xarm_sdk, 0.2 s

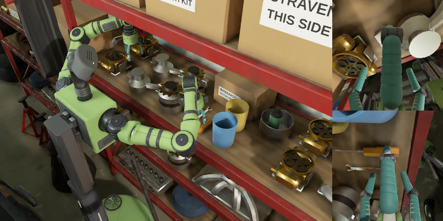R 415 -365 80, 15 -11 -98, -86 -51 -7, 68. L 507 213 158, 0 0 -100, 0 -100 0, 102. Camera -410 -1030 1120, 50 54 -68, 70 -71 -5
right.set_servo_cartesian([415.3, -365.5, 80.4, -176.1, -9.9, -59.7])
right.set_gripper_position(567)
left.set_servo_cartesian([507.2, 213.5, 158.0, 180.0, 0.0, 0.0])
left.set_gripper_position(850)

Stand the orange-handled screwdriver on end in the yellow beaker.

right.set_servo_cartesian([415.4, -365.8, 79.3, -176.1, -9.9, -59.7])
left.set_servo_cartesian([507.2, 213.3, 158.0, 180.0, 0.0, 0.0])
